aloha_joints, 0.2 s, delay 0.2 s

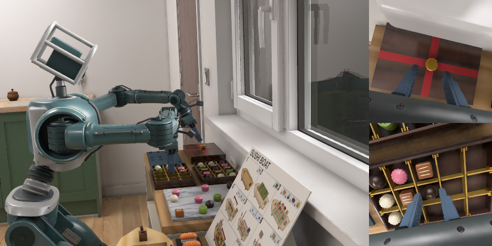R joints 89 13 -89 95 90 -91 81, 417 17 46, 0 0 -100, 2 -100 0, 32. L joints 101 58 -100 92 81 -69 37, 576 332 90, 42 1 -91, 1 -100 0, 46. Torso joints 274. Base. Camera 249 -1777 544, 12 98 -18, 99 -13 -5
[1.761, 1.014, -1.740, 1.614, 1.410, -1.206, 0.648, 0.42, 1.561, 0.220, -1.545, 1.655, 1.566, -1.596, 1.412, 0.29, 0.274, 0.000, 0.000, 0.000]

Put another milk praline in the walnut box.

[1.759, 1.013, -1.741, 1.614, 1.409, -1.204, 0.649, 0.42, 1.617, 0.383, -1.495, 1.701, 1.611, -1.666, 1.080, 0.38, 0.275, 0.000, 0.000, 0.000]
